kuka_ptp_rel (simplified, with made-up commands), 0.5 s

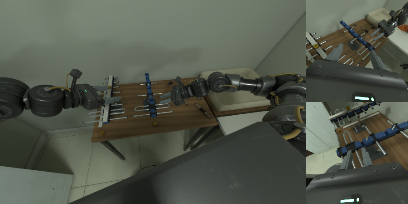R joints 53 68 -73 124 -27 -2 -114, 467 -213 191, 37 75 -55, 90 -43 1, 28. L joints 69 38 -60 130 -56 -21 -80, 488 36 320, 36 -77 -52, -90 -43 0, 80. Torso joints 796. Base. Head -21 53. Camera 119 -26 684, 57 -21 -80, -35 -94 0

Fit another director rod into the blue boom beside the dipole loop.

R: PTP_REL {A1 -5.85, A2 3.15, A3 0.98, A4 5.63, A5 9.63, A6 -19.09, A7 7.33}
L: PTP_REL {A1 0.02, A2 0.01, A3 -0.01, A4 0.10, A5 -0.02, A6 -0.05, A7 0.08}
